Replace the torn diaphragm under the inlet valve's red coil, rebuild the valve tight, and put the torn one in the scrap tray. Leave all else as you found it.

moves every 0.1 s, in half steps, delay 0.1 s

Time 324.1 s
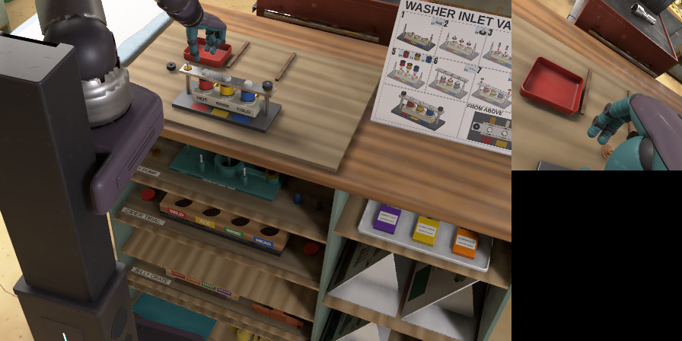C543 R472714589500600499549500587035t514522624i524571625m506571625r490540566l479539559e409596539

R401566581502398501500e492584538
R406564577502404501500
R421554564502418501500
R441540546502438501500
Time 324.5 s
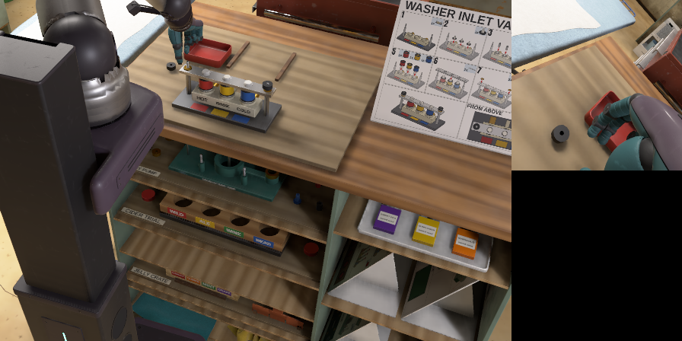C543 R459723600500600499504501600035t514522624i524571625m506571625r490540566l479539559e408606543

R465522527
R483510513502482501500
R495502504
hold
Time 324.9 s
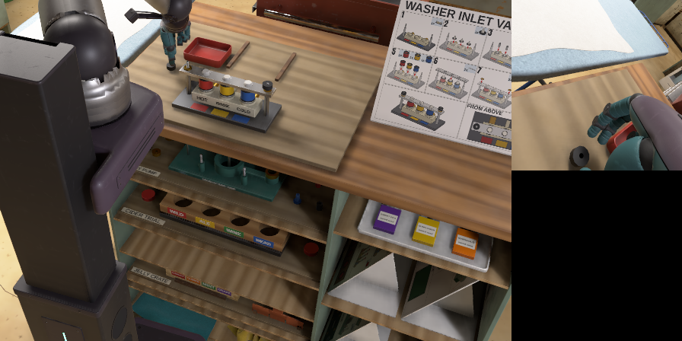C543 R453727605500600500483500599035t514522624i524571625m506571625r490540566l479539559e410611546

hold
R502510497
R502522497
R502530497
R502532497t501504500i500496500m500496500
